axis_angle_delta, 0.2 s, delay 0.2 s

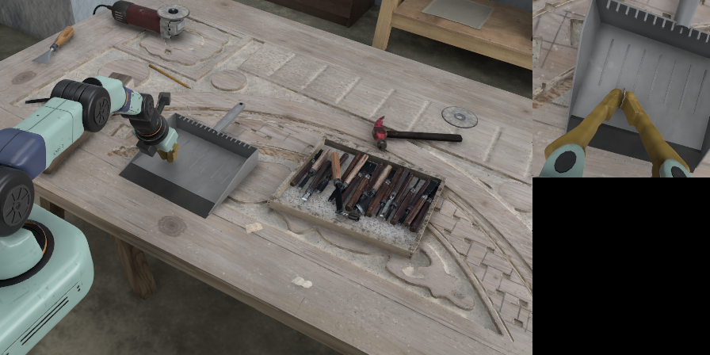R 537 118 684, 45 8 -89, 6 -100 -6, 2. Camera -173 -496 1488, 65 33 -68, 50 -86 7

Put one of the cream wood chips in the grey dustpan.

position: 0.1 0.1 -0.6; rotation: 0.31 -0.91 -0.29 3.5; gripper: 2.2
